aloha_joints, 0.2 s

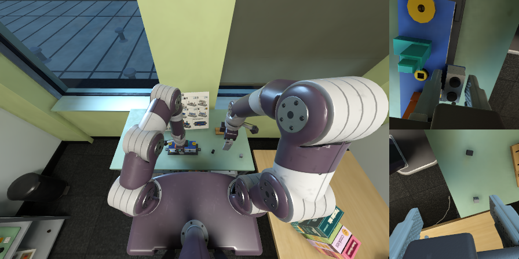R joints -7 -6 26 124 0 36 -72, 315 -157 348, 0 0 -100, 98 -18 0, 94. L joints -19 54 14 113 -4 -1 -68, 363 86 102, 0 0 -100, -100 2 0, 34. Torso joints 834. Base. Head 0 58. Camera 11 -1 916, 53 0 -85, 0 -100 0
[-0.324, 0.946, 0.246, 1.969, -0.073, -0.023, -1.190, 0.37, -0.127, -0.102, 0.455, 2.169, -0.003, 0.622, -1.265, 1.00, 0.834, 0.000, 0.000, 0.000, 0.001, 1.007]

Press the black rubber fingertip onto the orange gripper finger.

[-0.317, 0.993, 0.156, 2.021, -0.197, -0.033, -1.072, 0.37, -0.121, -0.101, 0.456, 2.170, -0.002, 0.620, -1.263, 1.00, 0.834, 0.000, 0.000, 0.000, 0.001, 1.007]
